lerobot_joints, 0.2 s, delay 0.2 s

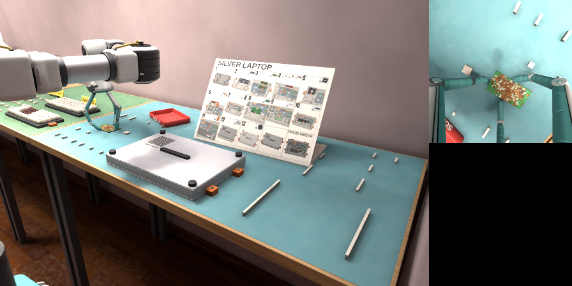R joints 95 22 -88 88 -94 98 162, 538 -19 5, -2 -12 -99, 11 99 -12, 64, tips 0 -39 189, 34 19 189, -33 19 189. Torso joints 263. Base. Camera -230 -952 418, 79 48 -39, 51 -86 -1
{"j1.pos": 94.9, "j2.pos": 22.4, "j3.pos": -87.9, "j4.pos": 88.0, "j5.pos": -93.9, "j6.pos": 98.1, "j7.pos": 161.5, "grip.pos": 37, "thumb_x.pos": 0.0, "thumb_y.pos": -38.6, "thumb_z.pos": 188.6, "index_x.pos": 33.6, "index_y.pos": 19.1, "index_z.pos": 188.9, "middle_x.pos": -33.3, "middle_y.pos": 19.3, "middle_z.pos": 188.9, "t1.pos": 263.3, "forward.pos": 0.0, "left.pos": 0.0, "turn_left.pos": 0.0}

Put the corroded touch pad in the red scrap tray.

{"j1.pos": 94.5, "j2.pos": 22.4, "j3.pos": -88.1, "j4.pos": 87.9, "j5.pos": -94.3, "j6.pos": 97.7, "j7.pos": 161.5, "grip.pos": 36, "thumb_x.pos": 0.0, "thumb_y.pos": -36.5, "thumb_z.pos": 184.1, "index_x.pos": 31.5, "index_y.pos": 17.9, "index_z.pos": 184.9, "middle_x.pos": -31.3, "middle_y.pos": 18.1, "middle_z.pos": 184.8, "t1.pos": 263.3, "forward.pos": 0.0, "left.pos": 0.1, "turn_left.pos": 0.0}
